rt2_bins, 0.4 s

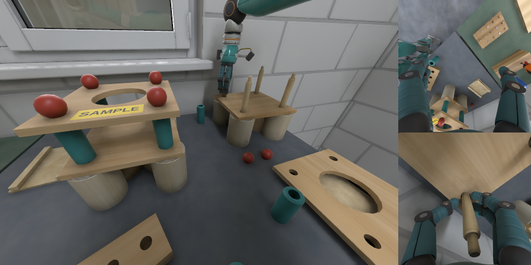R 495 -506 149, -1 5 -100, -40 91 5, 21, tips 0 -19 145, 12 20 146, -12 19 146. L 429 332 294, 0 0 -100, 94 34 0, 126, tips 0 75 146, 12 -74 147, -12 -74 147. Base. Head -43 34. Camera 172 -60 305, 60 -56 -57, -68 -73 0

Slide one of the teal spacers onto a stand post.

0 128 128 173 128 128 128 173 128 123 128 128 132 128 128 133 128 128 128 128 128 128 128 0 128 128 128 128 128 128 128 128 128 128 128 128 128 128
